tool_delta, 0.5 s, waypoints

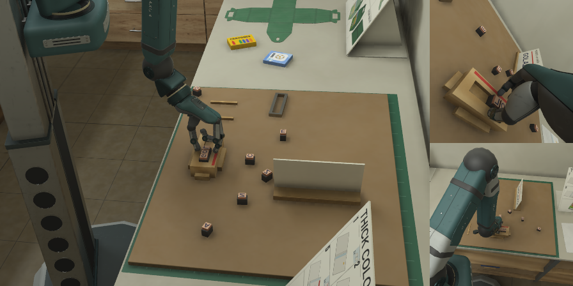R -74 898 1197, -4 97 -23, 95 -3 -30, 19, tips 15 23 124, 16 70 125, 6 44 73. Base. Camera 960, -4 59 80, 100 6 0

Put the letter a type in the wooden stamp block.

R472508478482504521504t500497500i500503500m500500502
